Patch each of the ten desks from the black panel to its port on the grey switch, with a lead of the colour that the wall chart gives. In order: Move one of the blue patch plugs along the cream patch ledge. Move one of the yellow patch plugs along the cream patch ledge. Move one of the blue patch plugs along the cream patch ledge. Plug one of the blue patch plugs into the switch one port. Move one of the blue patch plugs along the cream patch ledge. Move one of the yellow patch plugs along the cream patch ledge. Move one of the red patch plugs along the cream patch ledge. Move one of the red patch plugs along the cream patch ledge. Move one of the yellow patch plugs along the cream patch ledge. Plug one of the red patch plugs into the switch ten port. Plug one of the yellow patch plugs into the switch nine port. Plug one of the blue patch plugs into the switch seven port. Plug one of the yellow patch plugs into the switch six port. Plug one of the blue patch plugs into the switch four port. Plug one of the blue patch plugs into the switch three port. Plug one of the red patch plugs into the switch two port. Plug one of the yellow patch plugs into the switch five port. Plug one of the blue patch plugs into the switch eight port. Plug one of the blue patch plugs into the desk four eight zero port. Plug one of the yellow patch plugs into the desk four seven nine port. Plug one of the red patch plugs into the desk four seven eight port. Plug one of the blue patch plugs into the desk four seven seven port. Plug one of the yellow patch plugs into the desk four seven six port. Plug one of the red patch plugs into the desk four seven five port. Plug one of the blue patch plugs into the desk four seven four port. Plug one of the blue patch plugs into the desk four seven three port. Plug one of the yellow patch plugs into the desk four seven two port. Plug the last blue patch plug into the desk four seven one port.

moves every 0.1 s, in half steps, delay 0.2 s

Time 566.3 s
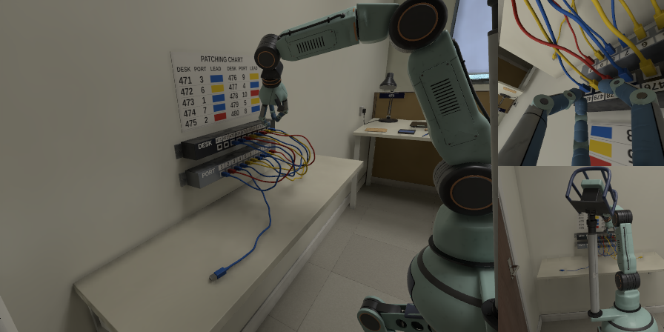C519 R523534482510583554406489534019t500492647i531518647m493504647e593477406

R565506580497528512500
R564514579497528512500
R561524578498530514500
R557542573498530514500
R551556565499530513500
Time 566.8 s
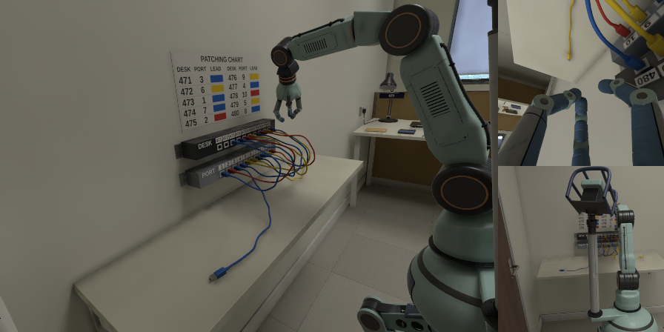C519 R540536504513588547422480559019t500492647i531518647m493504647e593478412

R547564560500530515500
R546570558500528515500
R546574558502528514500
R544574555502528514500
R539578546502530514500
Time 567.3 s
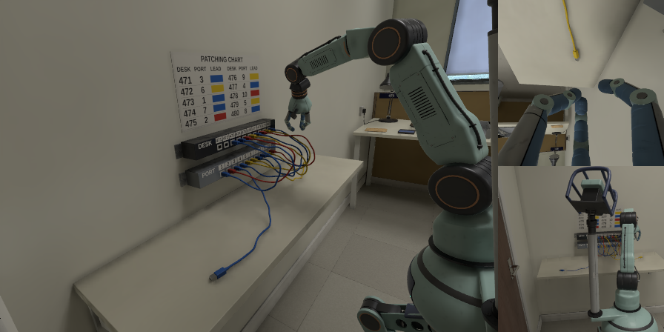C519 R555555524513590541447471580019t500492647i531518647m493504647e592483425

R531582539504530514500
R517588523505526511500
R505586506504520509500
R501568497502510505500
R501546497502504504500
